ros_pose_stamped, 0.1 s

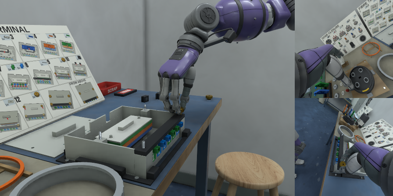R 336 -157 71, 0 -1 -100, 32 95 -1, 15, tips 14 32 124, 24 62 126, 6 62 125, -10 40 60. L 411 353 255, 0 0 -100, -100 0 0, 96, tips 15 12 123, 21 -106 124, 4 -106 125, -13 -107 122. Base. Camera 156 400 245, 41 -88 -25, -91 -42 -1
right_pose: {position: {x: 0.3365, y: -0.1575, z: 0.0714}, orientation: {x: -0.163, y: -0.987, z: 0.005, w: 0.001}}
right_gripper: {position: 0.0146}
right_thumb: {thumb_x: 0.0141, thumb_y: 0.0324, thumb_z: 0.1244}
right_index: {index_x: 0.0243, index_y: 0.0622, index_z: 0.1257}
right_middle: {middle_x: 0.0062, middle_y: 0.0618, middle_z: 0.1248}
right_ring: {ring_x: -0.0098, ring_y: 0.0401, ring_z: 0.0602}
left_pose: {position: {x: 0.4111, y: 0.3528, z: 0.2551}, orientation: {x: -0.707, y: 0.707, z: 0.000, w: 0.000}}
left_gripper: {position: 0.0960}
left_thumb: {thumb_x: 0.0150, thumb_y: 0.0120, thumb_z: 0.1231}
left_index: {index_x: 0.0211, index_y: -0.1057, index_z: 0.1242}
left_middle: {middle_x: 0.0039, middle_y: -0.1062, middle_z: 0.1253}
left_ring: {ring_x: -0.0126, ring_y: -0.1069, ring_z: 0.1215}
base: {forward: 0.0000, left: 0.0000, turn_left: 0.000}

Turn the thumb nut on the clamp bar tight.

right_pose: {position: {x: 0.3361, y: -0.1561, z: 0.0714}, orientation: {x: -0.397, y: -0.918, z: 0.000, w: 0.001}}
right_gripper: {position: 0.0001}
right_thumb: {thumb_x: 0.0162, thumb_y: 0.0454, thumb_z: 0.1202}
right_index: {index_x: 0.0225, index_y: 0.0551, index_z: 0.1237}
right_middle: {middle_x: 0.0063, middle_y: 0.0580, middle_z: 0.1228}
right_ring: {ring_x: -0.0098, ring_y: 0.0411, ring_z: 0.0572}
left_pose: {position: {x: 0.4115, y: 0.3529, z: 0.2550}, orientation: {x: -0.707, y: 0.707, z: 0.001, w: 0.000}}
base: {forward: 0.0000, left: -0.0002, turn_left: 0.000}
